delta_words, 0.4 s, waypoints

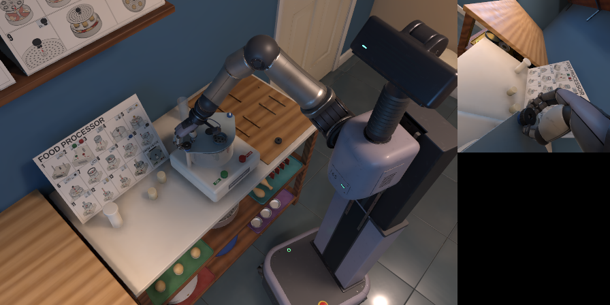R -145 1043 826, 1 100 0, -96 1 -29, 20, tips 6 23 103, 21 56 105, 5 55 104, -8 36 47. Base. Camera 1257, 0 80 61, 100 0 0

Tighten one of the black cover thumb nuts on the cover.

R left 1 up 2 tipaway 0 open 7t499495500i500504500m500504500r500500500 B501500500
